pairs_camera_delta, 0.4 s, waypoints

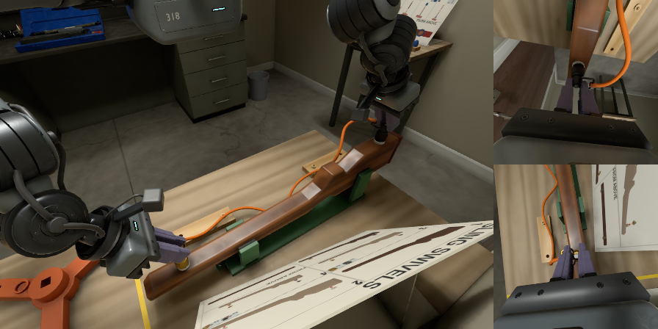R -123 151 414, 50 43 75, 48 58 -65, 15. L 327 -99 536, 47 45 76, -49 -58 65, 15. Camera 528, -5 -73 -68

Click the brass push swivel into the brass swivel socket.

R: position x=+0 y=+10 z=+10 rotation rx=-0.1 ry=+0.0 rz=+0.1 grip=-15 | L: position x=+0 y=+9 z=+9 rotation rx=+0.0 ry=+0.0 rz=+0.1 grip=-15
